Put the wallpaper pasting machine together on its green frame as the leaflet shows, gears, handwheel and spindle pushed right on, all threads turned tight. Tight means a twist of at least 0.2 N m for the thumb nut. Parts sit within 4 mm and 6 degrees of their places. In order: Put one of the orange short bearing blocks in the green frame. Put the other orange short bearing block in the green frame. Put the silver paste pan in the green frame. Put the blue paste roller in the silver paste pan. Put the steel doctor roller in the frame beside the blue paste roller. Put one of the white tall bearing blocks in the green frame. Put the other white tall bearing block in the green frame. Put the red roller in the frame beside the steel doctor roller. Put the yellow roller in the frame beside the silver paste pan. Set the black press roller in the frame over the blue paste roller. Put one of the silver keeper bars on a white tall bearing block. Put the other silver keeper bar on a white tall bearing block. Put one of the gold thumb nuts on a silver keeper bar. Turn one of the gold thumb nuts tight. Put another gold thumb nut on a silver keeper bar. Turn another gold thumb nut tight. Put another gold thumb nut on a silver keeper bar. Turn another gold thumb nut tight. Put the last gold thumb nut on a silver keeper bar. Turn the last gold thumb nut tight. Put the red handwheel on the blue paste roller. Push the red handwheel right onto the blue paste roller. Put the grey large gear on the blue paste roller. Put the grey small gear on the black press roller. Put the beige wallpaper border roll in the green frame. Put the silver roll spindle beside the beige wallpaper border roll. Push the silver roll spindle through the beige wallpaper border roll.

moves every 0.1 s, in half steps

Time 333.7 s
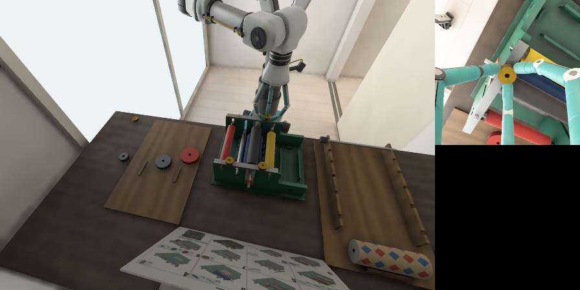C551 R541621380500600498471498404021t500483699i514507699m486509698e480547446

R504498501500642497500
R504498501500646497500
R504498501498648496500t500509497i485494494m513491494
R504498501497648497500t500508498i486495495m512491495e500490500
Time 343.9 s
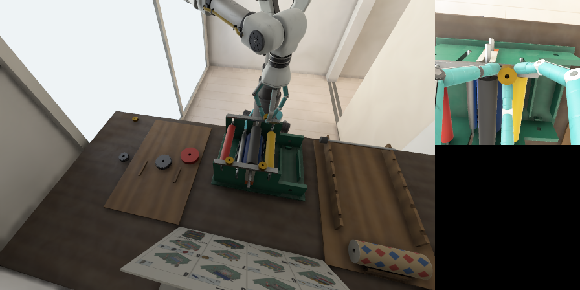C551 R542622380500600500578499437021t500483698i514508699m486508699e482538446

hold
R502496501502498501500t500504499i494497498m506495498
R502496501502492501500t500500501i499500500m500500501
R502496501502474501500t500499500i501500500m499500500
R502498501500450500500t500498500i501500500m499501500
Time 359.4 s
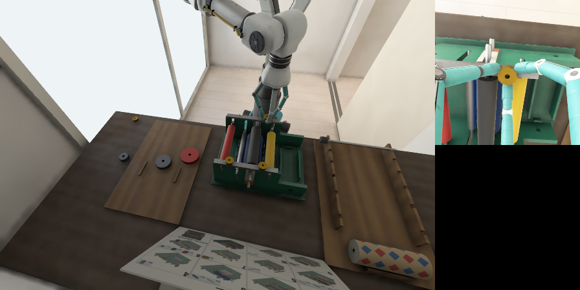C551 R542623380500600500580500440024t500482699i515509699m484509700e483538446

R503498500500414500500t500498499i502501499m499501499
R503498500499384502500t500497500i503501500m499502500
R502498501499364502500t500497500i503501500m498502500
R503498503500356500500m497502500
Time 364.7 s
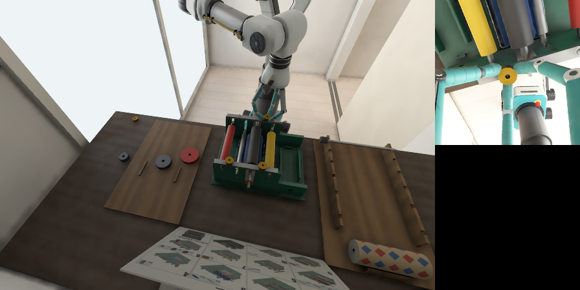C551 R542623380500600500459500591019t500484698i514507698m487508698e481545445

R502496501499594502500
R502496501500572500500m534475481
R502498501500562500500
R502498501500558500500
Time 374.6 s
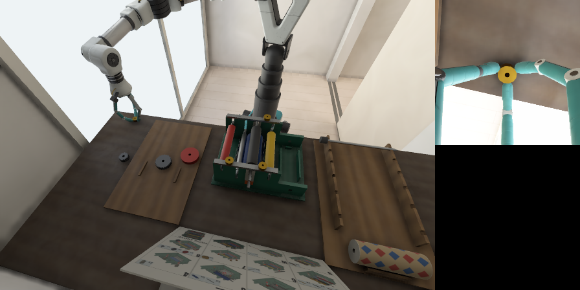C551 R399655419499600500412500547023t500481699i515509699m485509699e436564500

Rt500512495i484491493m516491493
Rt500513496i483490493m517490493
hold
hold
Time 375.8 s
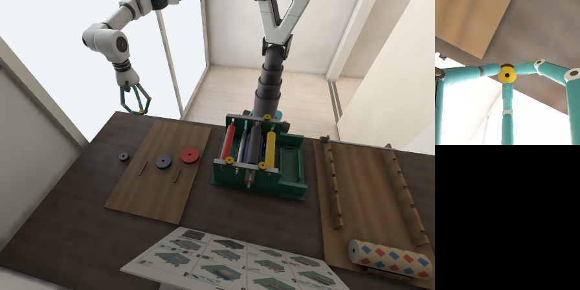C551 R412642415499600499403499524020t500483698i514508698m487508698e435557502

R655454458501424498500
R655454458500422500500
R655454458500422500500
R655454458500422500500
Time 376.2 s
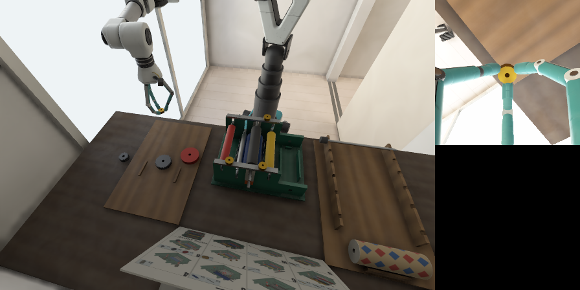C551 R440634407499600499403499476020t500483698i514508698m487508698e436554498

R657456459500422500500e521482447
R657454457500422500500e527482437
R657454457500424500500e532480430
R657454457501424498500e538480427
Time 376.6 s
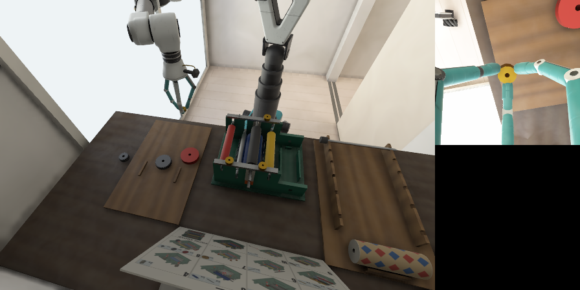C551 R465627400499600499422499437020t500483698i514508698m487508698e440550488

R655456458501424498500
R655454458500422500500i483491493
R655454458500422500500
R655456458500422500500
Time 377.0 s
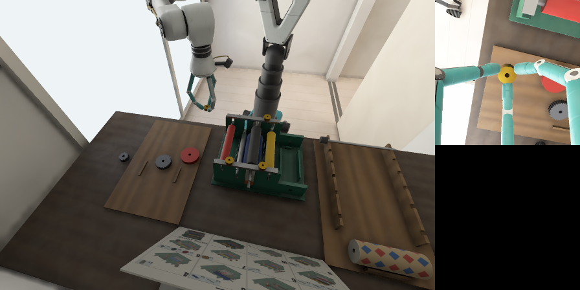C551 R490620393500600499456499410020t500483698i514508698m486508698e448547475

R654456457498424499500
R648458460498428499500
R625470466498438499500
R596488476500452500500
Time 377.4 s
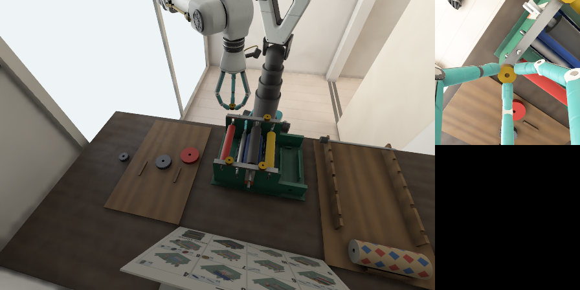C551 R512614387500600499494499400020t500483698i514508698m486508698e460544462

R558512486500470500500
R529528493
R511526499
R504516501
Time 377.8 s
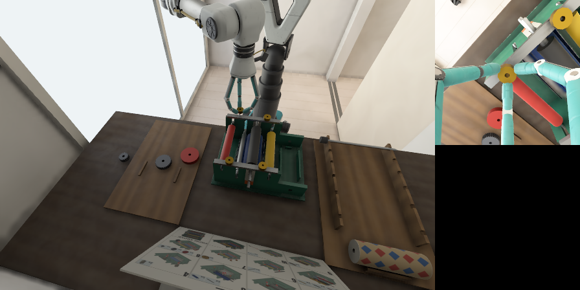C551 R517618385500600499503499400020t500483698i514508698m486508698e464546458

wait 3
R502498501
hold
R502498501
R502500501
hold
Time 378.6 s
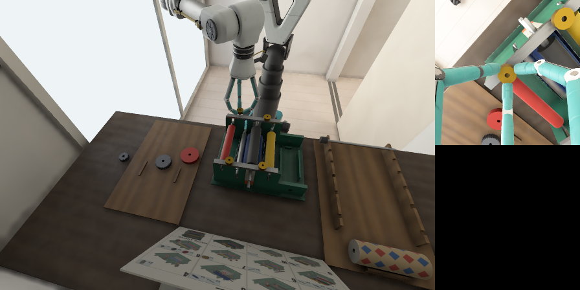C551 R517619385501600499503499400020t500483698i514508698m486508698e463547458

hold
hold
R501498498500500503500
R501498496
R503498497502500504500
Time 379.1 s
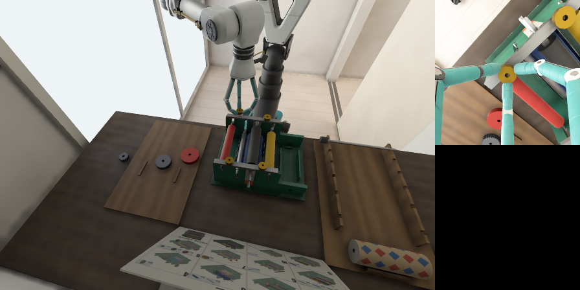C551 R517619385500600499503499400020t500483698i514508698m486508698e464547457

R503498500500500503500
hold
Rt500511497m517491493
hold
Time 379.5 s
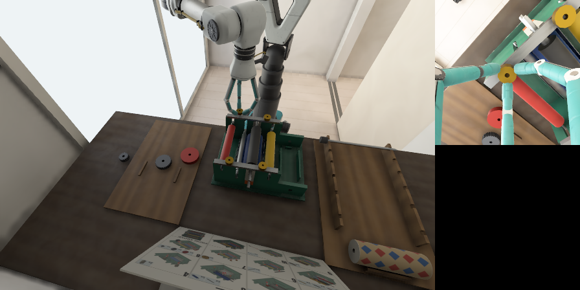C551 R517619385499600499503499400020t500483698i514508698m486508698e464546457

R503498500
hold
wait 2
R504498501501500498500
R504500501
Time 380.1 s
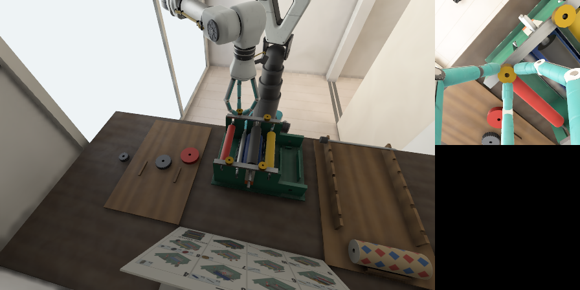C551 R517619385499600499503499400020t500483698i514508698m487508698e464547457

R502502501
R502504501
R502506501
R502506501
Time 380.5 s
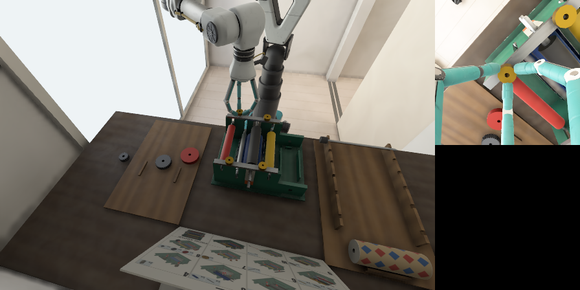C551 R517620385500600500503500400020t500483698i514508698m487508698e464547457

R503506500
R503504500
hold
hold
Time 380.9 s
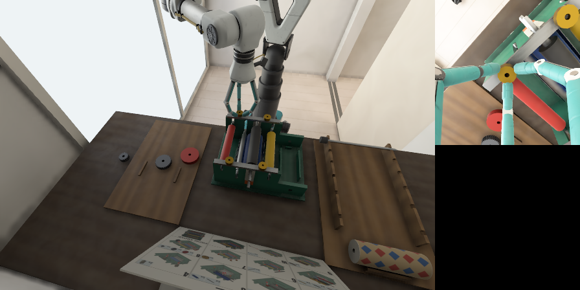C551 R517621385500600500503500400020t500482698i514508698m487508698e464548457

hold
hold
R502498501499516502500t500513496i481491493m517490493e500494500
R502498501499538502500
R502498501500576500500
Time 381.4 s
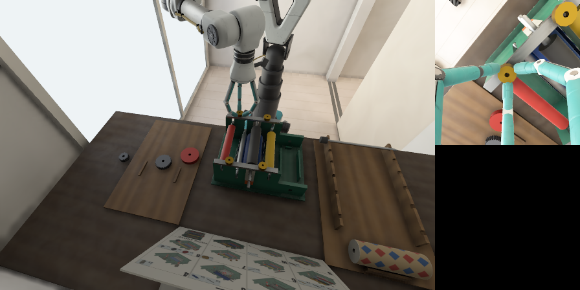C551 R517621385499600500499500400020t500482698i514508698m487508698e464547457

R502498501498610499500
R503498500498634499500m518489493
R503498500497644500500
R503498500500646500500
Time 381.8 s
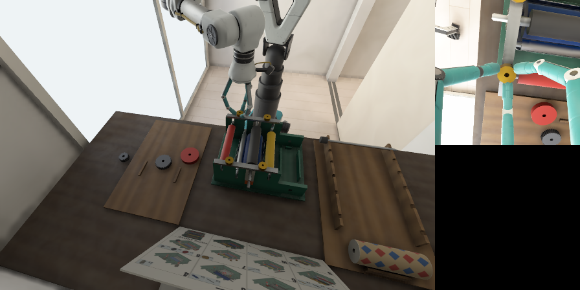C551 R517621385499600499443499418020t500482698i514508698m487508698e464547457

R503498500500648500500e502488501
R503498500498648499500
R503498500497648500500
R503498500497648500500
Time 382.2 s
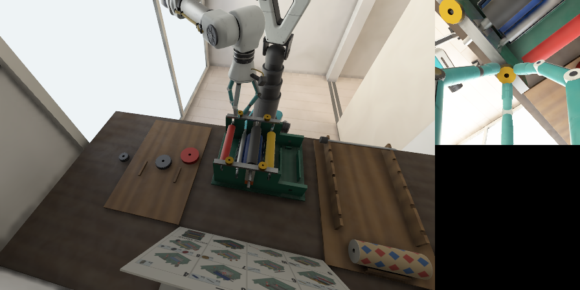C551 R517621385499600500400499496020t500482698i513508698m486508699e465545457

R503498500498648499500
R503498500498650499500
R503498500498650499500
R504498498499650502500m520489491
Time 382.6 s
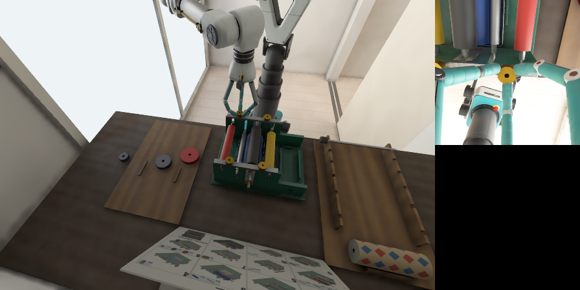C551 R517621385500600499430500571020t500483698i513508698m486508699e464544457

R503498497500648500500
R501498498500648500500
R501498498498648499500e500490500
R501498498497648500500
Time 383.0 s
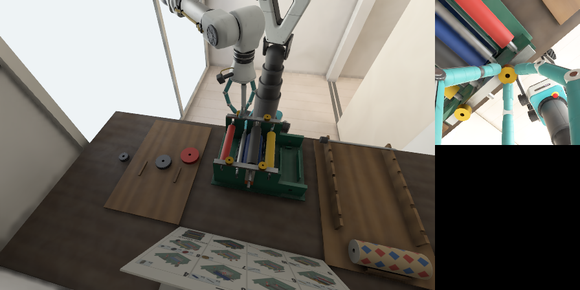C551 R517621385500600500504500600020t500484698i514509698m486509698e465543457

R501498498499648502500
R501498498499648502500
R500498500498650499500
R500498500498650499500t500511497i480489492m518487492
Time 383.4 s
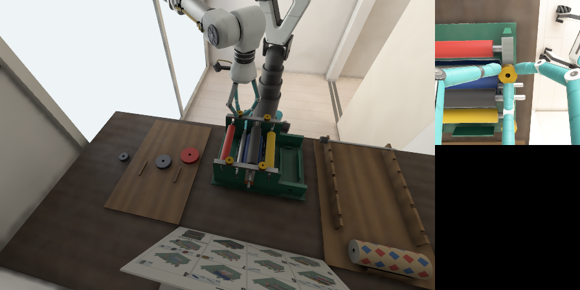C551 R517622385499600500576501564020t500484698i514509698m487509698e465541457

R500498500498650499500e502488501
R500498500500648500500
R500498500500648500500
R500498500500648500500
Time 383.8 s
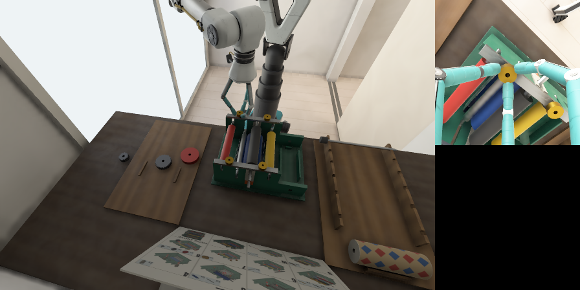C551 R517621385499600500600501497020t500483698i514508698m487509698e466539457

R500498500497642500500
R500498500499602502500
R502498501499558502500
hold
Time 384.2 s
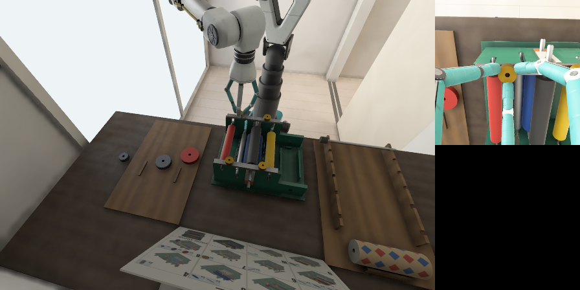C551 R517622385499600500572500431020t500483699i515508698m487508698e466537457

hold
hold
hold
R502500501501498498500t500506498i489495496m509494496
R502502501501492498500t500499500i500500501m500500501
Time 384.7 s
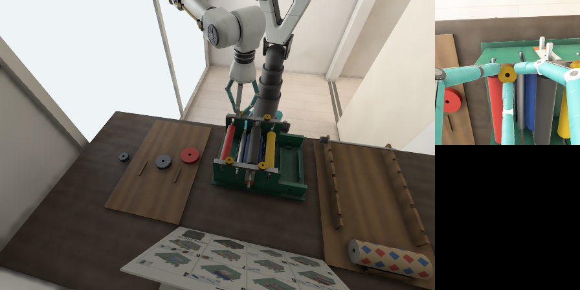C551 R517622385499600500570500429020t500483699i515508698m487508698e466537457

R502502501501474498500i501500500m499500500
R503502503500450500500t500499500i501501500m499501500
R503500503500412500500t500498500i501501499m499501499
R503498503500380500500t500497500i502501500m498501500
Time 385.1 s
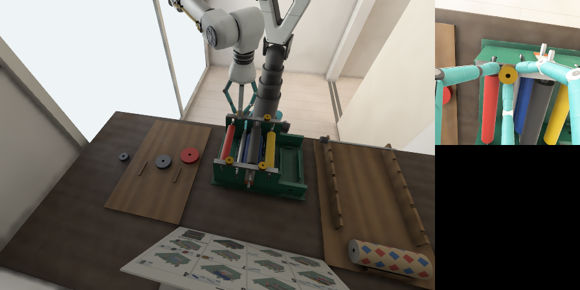C551 R517622385500600500585500447026t500481699i517510699m485510698e466538457

R503498503500360500500i502500500m498501500e496510502
R503498503500350500500m498501500
R503498500500348500500t500498500i502501500m497501500
R503498500500346500500m497501501
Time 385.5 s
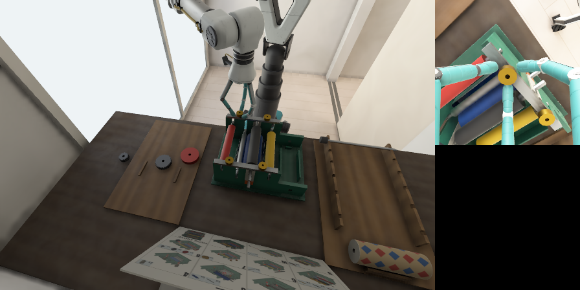C551 R517622385500600500599500514030t500478699i519510699m483511698e465540457

R503498500500346500500t500498501
R504498501500346500500i501501501
R503498503499346502500
R502498501499346502500
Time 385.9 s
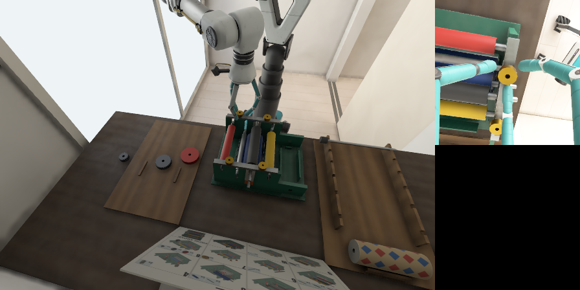C551 R517622385500600500545500589035t500476700i521512700m480512699e465543457

R502498501499346502500
R503498500500346500500
R504498501500346500500m499500500e500510497
R504498501502346501500
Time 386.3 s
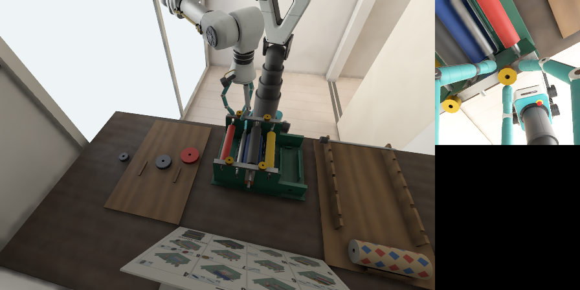C551 R517622385500600500461500592035t500476700i521512700m480512699e464544457

R504498501500344500500
R503498500500344500500
R502498501500346500500
R502498501500346500500
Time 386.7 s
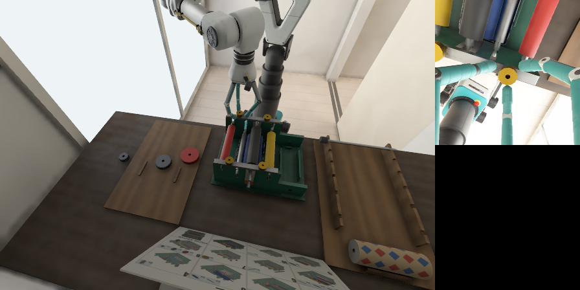C551 R517622385500600500408500540035t500476700i521512700m479512699e464546457

R502498501500346500500e499504502
R503498503500346500500
R503498500500346500500
R504498501500346500500
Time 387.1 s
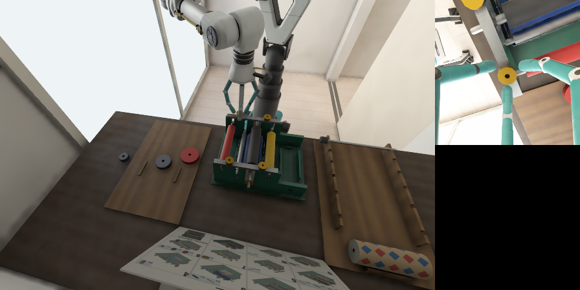C551 R517622385500600500415500447035t500476700i521512700m479512699e464546457

R503498500500346500500
R503498503500346500500
R502498501500346500500
R502498501500352500500
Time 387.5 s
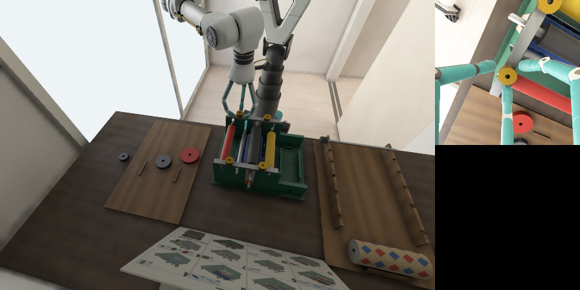C551 R517622385500600500484500401035t500476700i521512700m479512699e464548457

R503498500500392500500
hold
hold
hold
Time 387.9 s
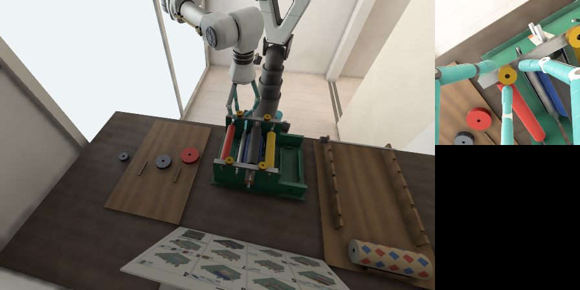C551 R517622385500600500531500405035t500476700i521512700m479512699e464549457

hold
hold
R502498501499502502500t500505500i495497500m504498500
R502498501499506502500
R502498501499524502500t500506500i495497500m504498500
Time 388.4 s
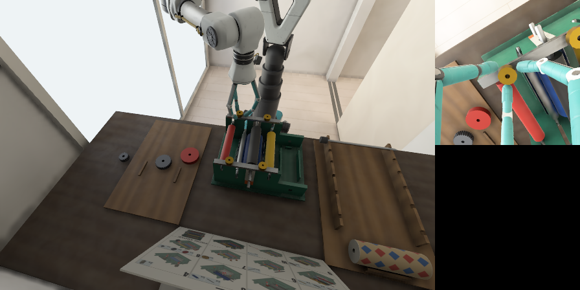C551 R517622385500600500530500405028t500480700i517510700m482510699e464549457

R504496501500546500500t500505500i496498500m504498500
R504498501500580500500t500502499i497498499m502499499e501494498
R503498500500610500500t500506497i491495496m507496497
R503498500500630500500t500510496i485493494m512492495
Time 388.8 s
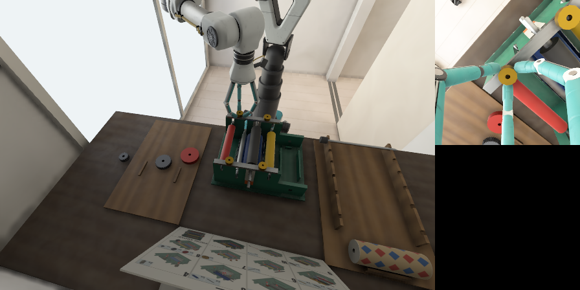C551 R517622385500600500494500400022t500483699i515508699m485509699e464548457

R503496500500640500500t500511496i485493494m513491495
R502496501500642500500t500510497m512492496
R502496501500644500500i486494495
R502496501500644500500t500512496i483493494m514491495
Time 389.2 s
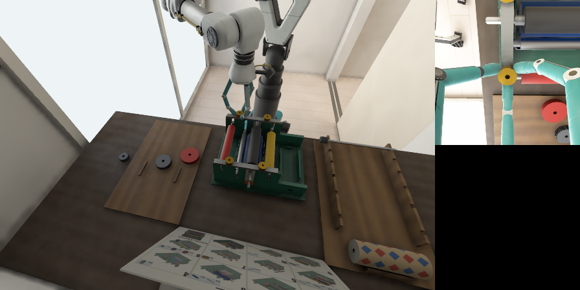C551 R517622385500600500425500434021t500484699i515507699m485509699e464547457

R502496501500644500500t500510497i485494495m512492496e502488501
R502496501499644502500
R502496501499644502500t500512496i483493494m514491494
R502498501499644502500t500510497i486494495m512492495
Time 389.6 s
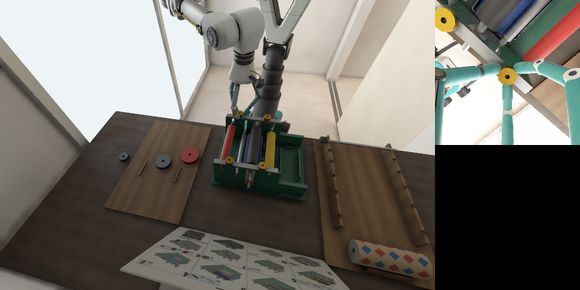C551 R517622385500600500400500498021t500483699i514508699m485508699e465545457

R502496501500644500500t500511497i485494495m513491495
R502496501500644500500t500512496i482493494m515490494
R502496501500644500500t500510497i486494495m512492495
R504496501499644502500t500511497i485494495m513492495
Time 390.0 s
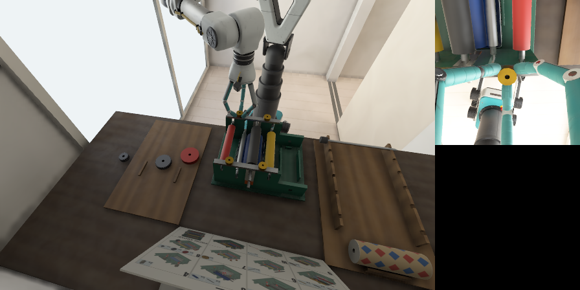C551 R517622385500600500436500577021t500483699i514508699m485508699e465545457

R504496501499644502500t500510497i486494495m512492495
R504496501499644502500
R503496503500644500500t500511496i484492494m515491494e500490500
R503496503500644500500t500509497i486493495m513492495
